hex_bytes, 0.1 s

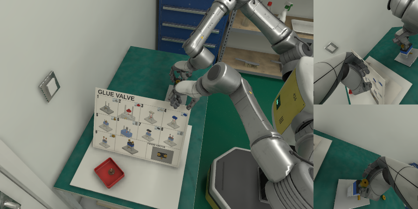R 126 803 833, 1 100 1, -72 0 70, 33, tips 15 26 134, 26 75 136, 7 75 135, -11 44 71. L 117 646 545, 0 100 0, 86 0 -52, 24, tips 15 -30 134, 25 -71 135, 6 -71 135, -11 -72 131. Base. Camera 963, 2 77 64, 100 -2 0

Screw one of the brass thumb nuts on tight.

8008008007FC801587AFB800800800800800800800800800800800800800800800800800800C49800800800800800800800800800800800800800800800
